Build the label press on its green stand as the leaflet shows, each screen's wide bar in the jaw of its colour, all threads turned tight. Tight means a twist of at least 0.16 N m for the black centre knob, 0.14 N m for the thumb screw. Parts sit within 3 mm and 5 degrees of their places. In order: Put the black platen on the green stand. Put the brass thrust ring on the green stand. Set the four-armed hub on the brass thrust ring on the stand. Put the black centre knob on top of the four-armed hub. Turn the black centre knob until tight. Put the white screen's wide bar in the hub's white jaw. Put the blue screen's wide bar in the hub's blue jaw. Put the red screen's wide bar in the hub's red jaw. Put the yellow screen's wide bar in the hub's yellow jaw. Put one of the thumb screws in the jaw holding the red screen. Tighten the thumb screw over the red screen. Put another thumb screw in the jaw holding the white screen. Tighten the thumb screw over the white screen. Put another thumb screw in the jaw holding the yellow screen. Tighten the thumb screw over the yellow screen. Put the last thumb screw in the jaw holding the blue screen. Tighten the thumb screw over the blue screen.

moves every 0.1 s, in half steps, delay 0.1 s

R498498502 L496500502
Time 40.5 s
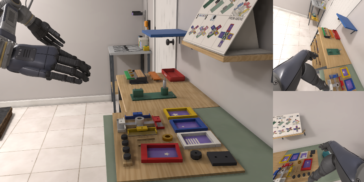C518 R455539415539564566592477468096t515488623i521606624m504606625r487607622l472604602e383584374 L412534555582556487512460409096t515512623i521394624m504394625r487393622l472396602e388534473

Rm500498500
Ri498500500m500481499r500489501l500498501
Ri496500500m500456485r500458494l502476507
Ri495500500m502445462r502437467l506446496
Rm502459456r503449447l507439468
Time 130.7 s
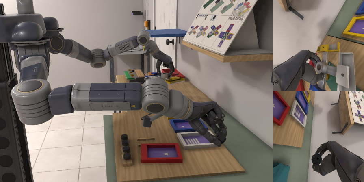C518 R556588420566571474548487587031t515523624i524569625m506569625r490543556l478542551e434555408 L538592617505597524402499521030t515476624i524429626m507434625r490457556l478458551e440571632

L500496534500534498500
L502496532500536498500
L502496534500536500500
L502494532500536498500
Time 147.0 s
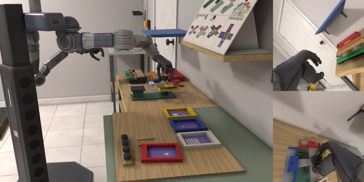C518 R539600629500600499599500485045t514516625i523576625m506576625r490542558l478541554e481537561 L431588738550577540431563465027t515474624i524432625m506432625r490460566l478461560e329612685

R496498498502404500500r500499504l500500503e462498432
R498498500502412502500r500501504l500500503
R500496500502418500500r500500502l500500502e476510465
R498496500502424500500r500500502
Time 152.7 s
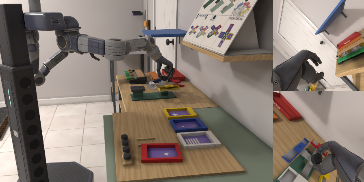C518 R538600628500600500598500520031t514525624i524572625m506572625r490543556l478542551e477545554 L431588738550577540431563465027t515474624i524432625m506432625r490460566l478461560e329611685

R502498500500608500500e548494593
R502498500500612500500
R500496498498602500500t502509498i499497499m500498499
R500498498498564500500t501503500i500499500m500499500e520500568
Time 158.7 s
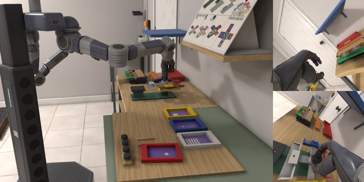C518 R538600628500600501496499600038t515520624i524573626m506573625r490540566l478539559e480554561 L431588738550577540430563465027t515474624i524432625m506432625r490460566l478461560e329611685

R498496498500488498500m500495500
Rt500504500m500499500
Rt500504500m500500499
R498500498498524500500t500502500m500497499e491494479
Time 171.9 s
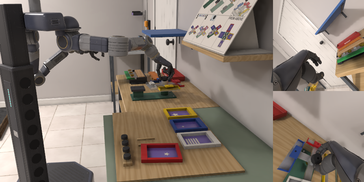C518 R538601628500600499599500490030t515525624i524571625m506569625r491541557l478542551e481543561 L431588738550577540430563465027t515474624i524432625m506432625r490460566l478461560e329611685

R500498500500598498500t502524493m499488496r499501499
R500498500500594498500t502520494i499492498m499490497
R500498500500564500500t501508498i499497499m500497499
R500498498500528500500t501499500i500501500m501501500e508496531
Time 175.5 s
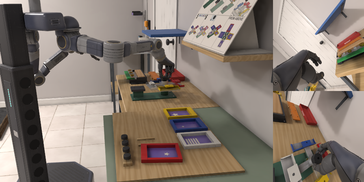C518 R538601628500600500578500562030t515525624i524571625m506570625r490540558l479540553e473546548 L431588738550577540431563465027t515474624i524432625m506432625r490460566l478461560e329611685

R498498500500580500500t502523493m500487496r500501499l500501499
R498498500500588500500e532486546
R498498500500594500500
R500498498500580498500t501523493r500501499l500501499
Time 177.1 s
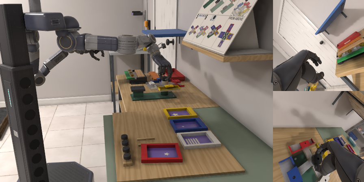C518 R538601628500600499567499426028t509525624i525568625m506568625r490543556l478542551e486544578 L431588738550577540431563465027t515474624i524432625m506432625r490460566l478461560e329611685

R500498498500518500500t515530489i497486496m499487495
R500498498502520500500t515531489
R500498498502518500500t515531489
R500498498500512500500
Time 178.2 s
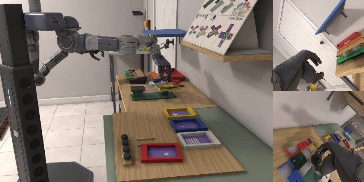C518 R538601628500600499556499417028t510525624i525568625m505568625r490543556l478542551e487545581 L431588738550577540431563465027t515474624i524432625m506432625r490460566l478461560e329611685

Rt500499500i500501500m500501500
Rt500498500i500502500m500502500
Rt501498500i500504500m500504500
Rt502497500i500505500m500505500
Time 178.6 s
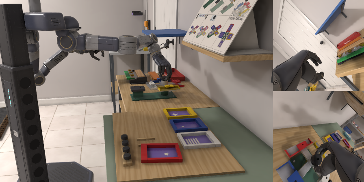C518 R538600628500600499555499417034t508521624i525571625m506570625r490543556l478542551e487545582 L431588738550577540430563465027t515474624i524432625m506432625r490460566l478461560e329611685

Rt504491500i500509500m500509500r500499504l501498504
Rt506490500i499506500r500499503l500499503
Rt505494500i499504500m501505500r500498507l501498506
Rt503500500r500499504l500499503
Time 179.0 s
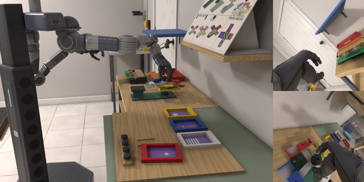C518 R539601628500600499555499417051t514512624i524578625m506579625r490541560l478540554e487545582 L431588738550577540430563465027t515474624i524432625m506432625r490460566l478461560e329611685

Rl500500503
R498496500r500500502l500500502
R498490500
R498480500r500500502
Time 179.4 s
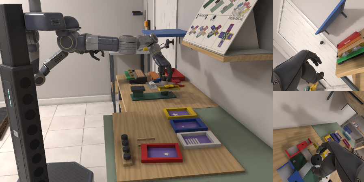C518 R539600628500600499555499417050t515514624i524579625m506579625r490541564l478539558e487545582 L431588738550577540431563465027t515474624i524432625m506432625r490460566l478461560e329611685

R496472500r500500502l501500501
R496464498502498498500l501500501
R496458498502496496500t500504500i500496500m500496500l501500501e501472494
R496462498501492490500t500512500i500489500m500489500e498476486
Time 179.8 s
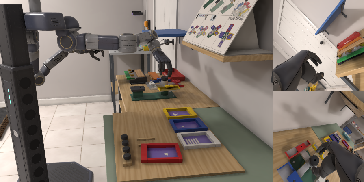C518 R538593628502600500557499418049t515515624i524578625m506578625r490541565l479539559e487541580 L431588738550577540430563465027t515474624i524432625m506432625r490460566l478461560e329611685

R496472500500488482500t500508500i500497500m500497500e495484478
R494484499499482476500t500501500i500499500m500499500e495494472
R494492499499478474500t500502500i500496500m500496500
R494498499501478474500i500496500m500496500 L498500498
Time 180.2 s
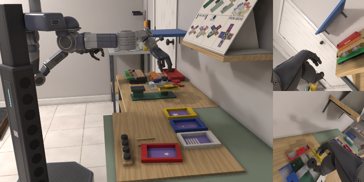C518 R538589628518598501566489425036t515521624i524572625m507573625r490541566l479539559e486539574 L431588738550577540431563465027t515474624i524432625m506432625r490460566l478461560e329611685

R494500499501478472500i500496500m500495500
R492498499501478472500t500504500
R492498499501480474500t501515497i499493499m499493498r500500498l500500498
R494498499499480474500t500503500i500499500m500498500r500499500l500499500
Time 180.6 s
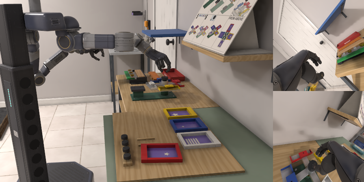C518 R538589628537593505573475437024t515528624i524567625m506567625r490541565l479539559e483540566 L431588738550577540431563465027t515474624i524432625m506432625r490460566l478461560e329611685

R494500499499478474500t501512497i499493499m500494498r500500499l500500499e488496469
R494500497501478472500t499493502i500503501m500503502r500500502l500500501
R494498497501478472500m500504501r500500501
R494498499501480476500
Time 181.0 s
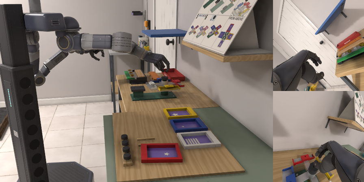C518 R538588628554583513576459449022t515529624i523566625m506566625r490540566l478539559e480540560 L431588738550577540430563465027t515474624i524432625m506432625r490460566l478461560e329612686

R496500498502482480500m500502500
R496500498500488484500t500499500
R496498498499492490500
Re500494500
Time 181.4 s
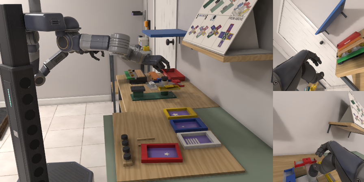C518 R538588628562576518575450457027t515526625i523568626m506568625r490540566l478539559e478541556 L431588738550577540430563465027t515474624i524432625m506432625r490460566l478461560e329612686

hold
hold
hold
hold
B497494493
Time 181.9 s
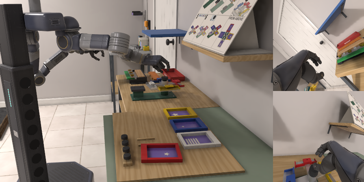C518 R538588628562576519575450457027t515526625i523568626m506568625r490540566l478539559e478540556 L431588738550577540430563465027t515474624i524432625m506432625r490460566l478461560e329612685

B492483481
R499500494502500500500 B487470468
B482460457
R505504487502500500500 B477452448
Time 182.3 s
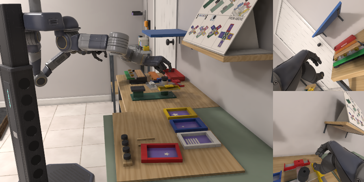C518 R542588608563576514572449452027t515526625i523568626m506568625r490540566l478539559e478540534 L442588725553577536429563470027t515474624i524432625m506432625r490460566l478461560e340612676

B473446441
B472444438
B472445438
B474448441
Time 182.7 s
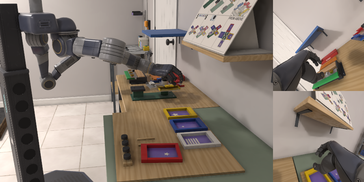C518 R548589550565576503562450440027t515526625i523568626m506568625r490540566l478539559e471540489 L471588682558577526424563483027t515474624i524432625m506432625r490460566l478461560e361612654

B477452447
B481460456
B486470467
B491482479
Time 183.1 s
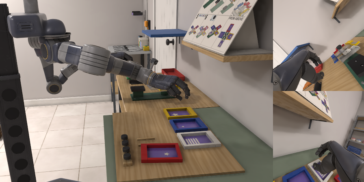C518 R544589502565576494552450431027t515526625i523568626m506568625r490540566l478539559e460540457 L488588644561577518422563495027t515474624i524432625m506432625r490460566l478461560e374612635

B497492490
B499491490
B499479479
B498464464
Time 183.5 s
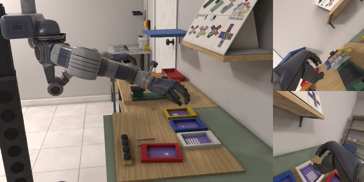C518 R542588491564576490549449429027t515526625i523568626m506568625r490540566l478539559e457540448 L492589637562577514422563498027t515474624i524432625m506432625r490460566l478461560e379611629

B496453453
B495447447
B495446445
B495450449
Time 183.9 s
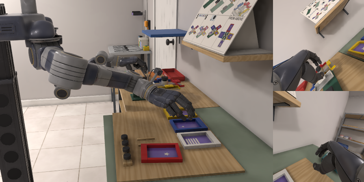C518 R538589446562576481538450422027t515526625i523568626m506568625r490540566l478539559e446540415 L509588596563577506423563510027t515474624i524432625m506432625r490460566l478461560e397612607

B496458457
B497469468
L497500508 B499483482
hold
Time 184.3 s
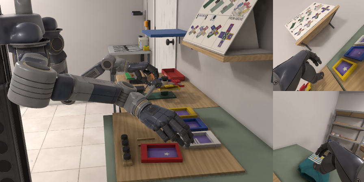C518 R529589411560576474529450418027t515526625i523568626m506568625r490540566l478539559e437540395 L518588564564577498424563519027t515474624i524432625m506432625r490460566l478461560e407612591

hold
hold
hold
hold
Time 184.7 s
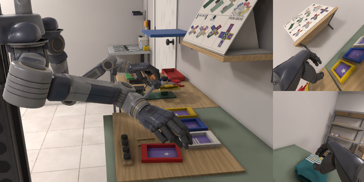C518 R529588413560576474529449419027t515526625i523568626m506568625r490540566l478539559e437540396 L519588566564577498424563518027t515474624i524432625m506432625r490460566l478461560e407612591

hold
hold
hold
hold
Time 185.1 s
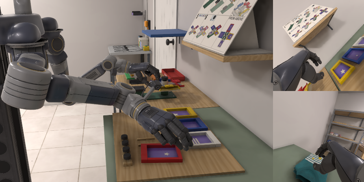C518 R529589411560576474529450418027t515526625i523568626m506568625r490540566l478539559e437540395 L519588564564577498425563519027t515474624i524432625m506432625r490460566l478461560e407612591

hold
R499500508500496502500
R500504516498492504500
R504508530497486508500
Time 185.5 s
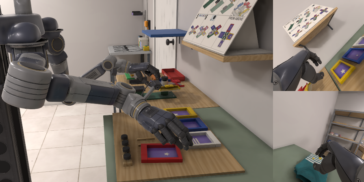C518 R529589412559577475531450419027t515526625i523568626m506568625r490540566l478539559e437540395 L519588564564577498425563519027t515474624i524432625m506432625r490460566l478461560e407612591

R508512545497480512500
R509516557496474515500e521488509
R509520561496470517500e524484511
R510520565496470519500e523482509
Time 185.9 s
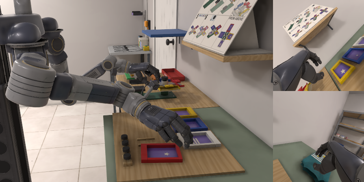C518 R531593423555581482548451427027t515526625i523568626m506568625r490540566l478539559e441538397 L519588565564577498425563519027t515474624i524432625m506432625r490460566l478461560e407612591

R510520565496470519500e526486511
R512520565494468517500e528490515
R512520563496470517500e528484515
R512520563496470519500
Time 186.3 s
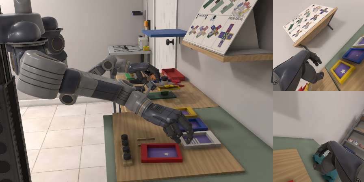C518 R534598437547588491570457443027t515526625i523568626m506568625r490540566l478539559e447535400 L519588565564577498425563519027t515474624i524432625m506432625r490460566l478461560e407612591

R512518563496470519500
R510518563496470517500
R512518565496470517500e533486522
R512520565496470517500e540482531
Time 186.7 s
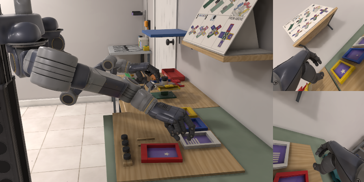C518 R536603451535594498586467461027t515526625i523568626m506568625r490540566l478539559e453532404 L519588565564577498425563519027t515474624i524432625m506432625r490460566l478461560e407612591

R512520565496470517500
R512520565496470519500
R512520565496470519500
R512520565496470517500e542482543
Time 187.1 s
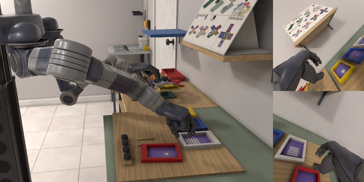C518 R539608465522598501596478483027t515526625i523568626m506568625r490540566l478539559e462529411 L519588565564577498425563519027t515474624i524432625m506432625r490460566l478461560e407612591

R512520565496470517500e542482547
R511518559496472517500
R508516551496476515500
R504510536497484508500
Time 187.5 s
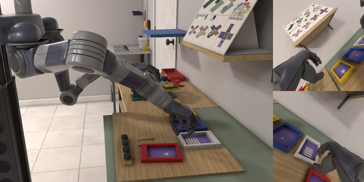C518 R541612479509600501599491505027t515526625i523568626m506568625r490540566l478539559e470526421 L519588565564577498425563519027t515474624i524432625m506432625r490460566l478461560e407611591

R503504522498490504500
R501502510500494502500
hold
hold
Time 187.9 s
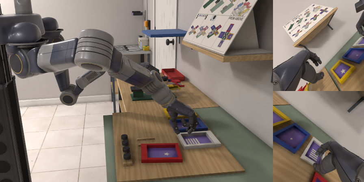C518 R542614483506600501599494512027t515526625i523568626m506568625r490540566l478539559e471527423 L519588565564577498425563519027t515474624i524432625m506432625r490460566l478461560e407612591

hold
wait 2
R496500498
hold
hold
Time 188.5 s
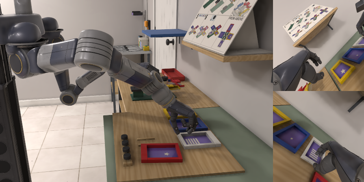C518 R542614483506600501599494512027t515526625i523568626m506568625r490540566l478539559e471527423 L519588565564577498425563519027t515474624i524432625m506432625r490460566l478461560e407612591

hold
R500504500
R502512500500502502500
R502522500e509514509
R502530500e512516513
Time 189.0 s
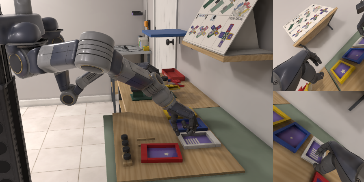C518 R542617482505600501599495511027t515526625i523568626m506568625r490540566l478539559e472528423 L519588565564577498425563519027t515474624i524432625m506432625r490460566l478461560e407612591

R500532500e509524507
R498528500t500505500i500495500m500496500
R498516500t500506500m500495500
R498508500t500506500i500494500m500495500
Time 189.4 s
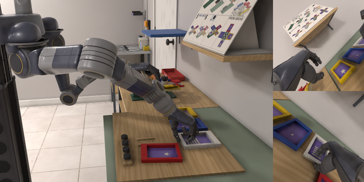C518 R542622482505600501599495511021t515529625i523564626m506565625r490540566l478539559e473533424 L519588565564577498425563519027t515474624i524432625m506432625r490460566l478461560e407611591

Rt500506500i500494500m500495500
Rt500506500i500494500m500495500
Rt501507499i500494500m500495500
Rt501509499i500494500m500495500
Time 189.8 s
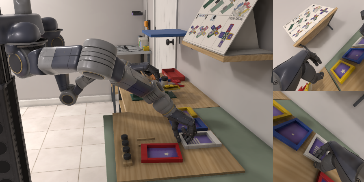C518 R542622482505600501599495511012t514532625i523558626m506559625r490540566l478539559e473533424 L519588565564577498425563519027t515474624i524432625m506432625r490460566l478461560e407611591

Rt501507499i500494500m500495500
Rt501503499i500499499m500495500
Rt501508498i499495498m500498499
R498506500t501514496i499493497m500497497r500500497l501500498e492536485
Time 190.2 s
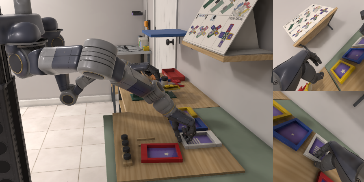C518 R543622482505600501599495511009t515532625i524556626m506556626r490540566l478539559e473533424 L519588565564577498425563519027t515474624i524432625m506432625r490460566l478461560e407611591

Rt502518494i498491497m500495496e485568474 Le507502505
Rr500500497l501501497e481584474
Rt503518494m499493497r500500497e477586479
Rl501501498e474590485
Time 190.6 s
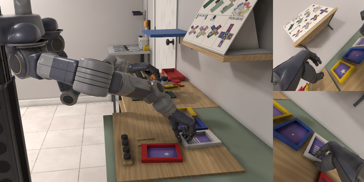C518 R542623483504600501599496511007t514534625i524555626m507557625r490540562l479540556e469548418 L519588565564577498425563519027t515474624i524432625m506432625r490460566l478461560e407612591

Rt503517495r500500497l500500498e473592493
Re472592503
Rr500501497l500500498e471590512
R500504498e472588520
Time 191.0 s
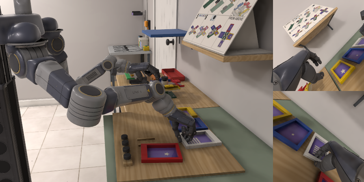C518 R542623483504600501599495511007t514534625i524555626m506557625r490540559l479540554e463566418 L519588565564577498425563519027t515474624i524432625m506432625r490460566l478461560e407611591

Rr500501498l500501498e473584527
Re472580534
R500504498498500498500r500501498l500501498e473574540
R498500498e482554532 L501504492500498504500
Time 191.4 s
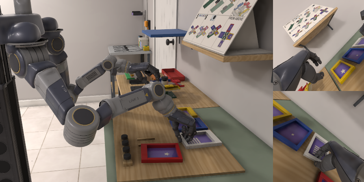C518 R542623483505600501599495511007t514534625i524555626m506556625r490541557l478541552e457583425 L519588565564577498425563519027t515474624i524432625m506432625r490460566l478461560e407611591

R498496498e490528519 L508510479499496508500
R500486498i498491497r499502499e499508508 L515518460498494514500
R498470498e508492501 L521526443496492521500
R500454498 L529534426497488527500
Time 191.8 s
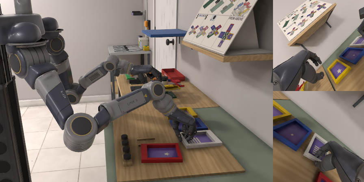C518 R542620482505600500599495511007t514534625i524556626m506557625r490543556l478541551e456586427 L522593557555583499417555514027t515474624i524432625m506432625r490460566l478461560e416609592

R502442496 L534540417496484531500
R505432487 L536542413496484531500
R509424479500498500500 L536542413496484533500
R516422468e520456483 L535542411496484533500
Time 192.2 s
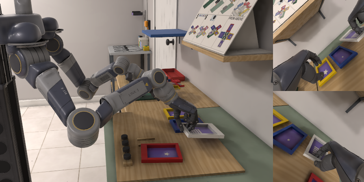C518 R544606480505600500599495512007t514534625i524556626m506557626r489543556l478541551e460580425 L529603539533594502406533502027t515474624i524432625m506432625r490460566l478461560e437601587

R519422461500498500500e520452481 L535540411496486533500
R519428459500498500500e516456484 L532538419495486529500
R518438464e513462488 L528534430495488525500
R513452474500498498500 L520526449496490519500
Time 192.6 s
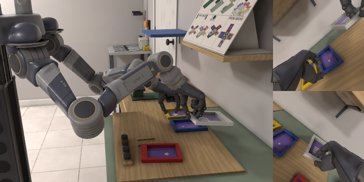C518 R549591471504600501599496513007t514535625i524556626m506557626r489543556l478541551e463570421 L536611521511599501401511491027t515474624i524432625m506432625r490460566l478461560e453589572

R508468485 L510516469497494512500
R501482494 L504508485499498506500
hold
R498498502500500500500
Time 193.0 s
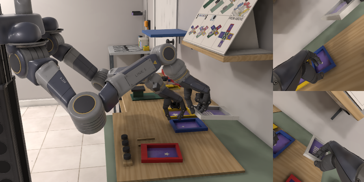C518 R550587469505600501599495514007t514535625i524556626m506557626r489543556l478541551e464568420 L538614516505600501401505488027t515474624i524432625m506432625r490460566l478461560e456586567

hold
R498498502
L496504502
L496510502
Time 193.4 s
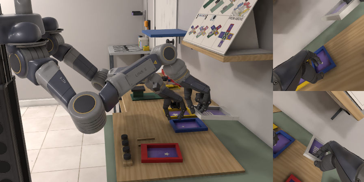C518 R550587469505600501599495514007t514535625i524556626m506557626r489543556l478541551e464568421 L538614516505600500401505489027t515474624i524432625m506432625r490460566l478461560e455586568

L494520503
Rt504516495i498489496m500492496 L494530503
L496534502
L498528502t500497500i500502500m500502500
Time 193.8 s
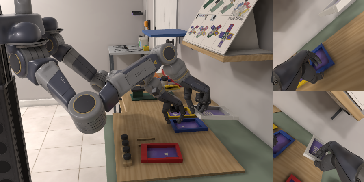C518 R550587469505600501599495514007t515534625i524556626m507557626r489543556l478541551e464568421 L537620516505600501401505489027t515474624i524432625m506432625r490460566l478461560e454588568

L496520500t500495500i500505500m500505500
L496512500t500495500
Lt500495500i500505500m500505500
Lt501495500i500505500m500505500
